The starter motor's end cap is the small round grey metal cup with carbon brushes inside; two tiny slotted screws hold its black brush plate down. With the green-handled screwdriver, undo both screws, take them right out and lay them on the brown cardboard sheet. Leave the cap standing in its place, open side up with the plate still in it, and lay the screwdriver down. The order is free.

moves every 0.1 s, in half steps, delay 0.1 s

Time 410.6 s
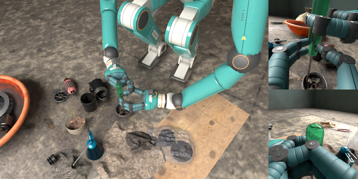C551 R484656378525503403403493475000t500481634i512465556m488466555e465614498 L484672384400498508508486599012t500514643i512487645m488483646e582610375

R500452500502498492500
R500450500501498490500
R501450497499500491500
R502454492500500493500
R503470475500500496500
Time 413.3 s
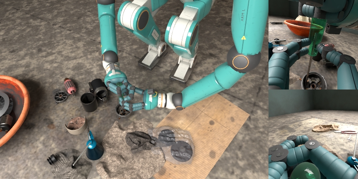C551 R486653366526501404404502474000t500482634i512465556m488466555e463617488 L484672384400498508508486599012t500515643i512488645m488483645e582610375

R500520504
R501524502
R501526502 Li500516493m500525488
R500524504
R500520504
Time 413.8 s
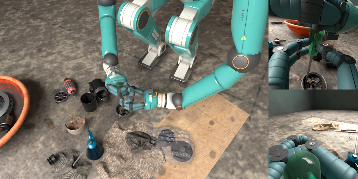C551 R486658366527501404404502473000t500482634i512465556m488466555e465617485 L484672384400498508508486599012t500515643i512488645m488483645e582610375

R500514504
hold
hold
R501504502t500510499
Rt500521494
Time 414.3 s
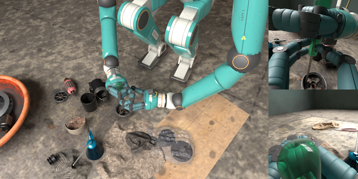C551 R486660366527501404404502473000t500484634i512465557m488466555e465617484 L484672384400498508508486599012t500515643i512488645m488483645e582610375

Rt500523489
Rt500522487
Rt500521486
Rt500519484
Rt500518483
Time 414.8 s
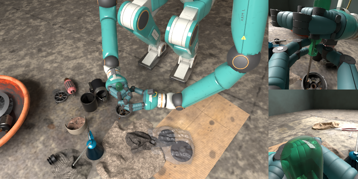C551 R486660366526502404404502474000t500510621i512467558m488468557e465617485 L484672384400498508508486599012t500515643i512488645m488483645e582610375

Rt500516483m500500495
Rt500514484
hold
hold
hold
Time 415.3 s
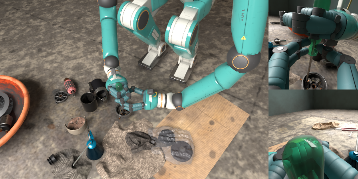C551 R486660366526502404404502474000t500517610i512468558m488469557e466617485 L484672384400498508508486599012t500515643i512488645m488483645e581610375

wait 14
R499506503508500502500
R499512503518500505500
R499516503523500507500
R499518503522500505500t500510490
R498514504
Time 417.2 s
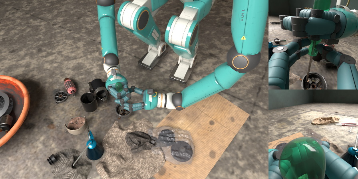C551 R486662366526515405404502474000t500517610i512468558m488469557e461617486 L484672384400498508508486599012t500515643i512488645m488483645e581610375

R499510503504500502500
hold
R499506503500500500500
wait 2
Lt500487495i500508497m500514495
Lt500499500i500501500m500501500
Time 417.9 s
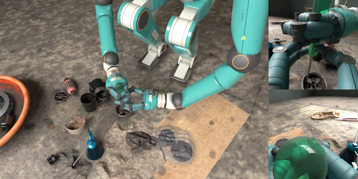C551 R486664366526519405403502474000t500517610i512468558m488469557e460617486 L484672384400498508508486599013t500515644i512488645m488483646e581610375

Lt500501500i500499500m500499500
Lt500502500i500497500m500497500
Lt500502499i500496500m500496500
Lt500508500i500489501m500492500
Lt500520500i500481501m500484500
Lt500527501i500474501m500477501
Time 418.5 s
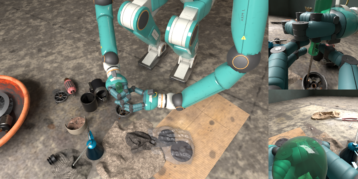C551 R486664367526519405403502474000t500517610i512468558m488469557e460617486 L484673384400498507508486599028t500523644i512480646m488476646e581610375

Lt500528501i500471501m500473501
Lt500521501i500476500m500478500
hold
hold
hold
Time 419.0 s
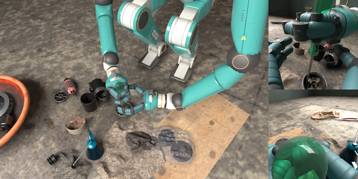C551 R486664367526519405403502474000t500517610i512468558m488469557e460617486 L484673384400498508508486599094t500556646i512446647m488446647e581610375

hold
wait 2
L500502500
L500506500
L504506500
L513506499
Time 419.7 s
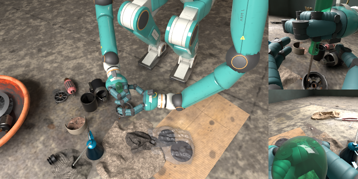C551 R486664367526519405403502474000t500517610i512468558m488469557e460617486 L484673384400498508508486599095t500557646i512445647m488445647e581611375

L527508497
L537512498
L536520501497500492500
L530530507494500480500
L519538512491502470500
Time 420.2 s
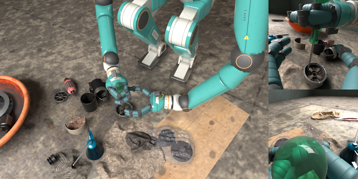C551 R486664367526519405403502474000t500517610i512468558m488469557e460617486 L493679384401508508507488599095t500557646i512445647m488445647e586610375

L507544515486502464500
L498546515485502457500
L495546518485502457500
L493546519487502461500
L489548516490502469500
